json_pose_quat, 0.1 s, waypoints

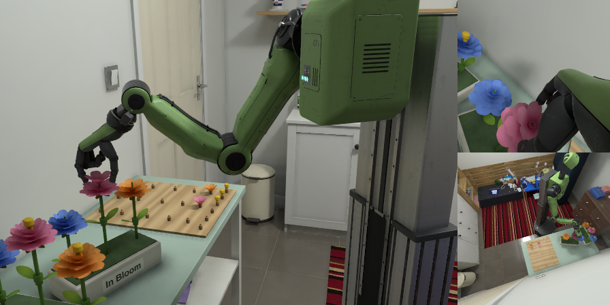R 589 -227 283, 1 3 -100, 95 -31 0, 34, tips 15 12 124, 15 79 125, 6 44 70, -10 41 62. Base. Camera 524 765 643, -25 -92 -30, -97 26 -1
{"arm": {"position": [0.589, -0.227, 0.283], "rotation": [0.011, -0.808, -0.589, -0.012], "gripper": 0.034, "thumb": [0.015, 0.012, 0.124], "index": [0.015, 0.079, 0.125], "middle": [0.006, 0.044, 0.070], "ring": [-0.010, 0.041, 0.062]}, "base": [0.000, 0.000, 0.000]}

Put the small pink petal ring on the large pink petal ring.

{"arm": {"position": [0.589, -0.227, 0.281], "rotation": [0.010, -0.809, -0.587, -0.015], "gripper": 0.035, "thumb": [0.015, 0.010, 0.124], "index": [0.015, 0.081, 0.125]}}
